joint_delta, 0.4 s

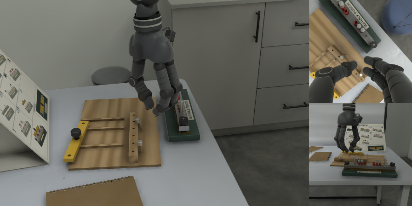R joints 112 7 -113 94 -67 24 24, 731 126 106, -6 3 -100, -89 45 7, 14, tips 0 -20 177, 15 17 178, -15 17 178. Torso joints 452. Camera 504 907 553, 25 -84 -48, -96 -26 -3

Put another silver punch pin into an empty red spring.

R471484529469480481667501t500500500i500500500m500499500
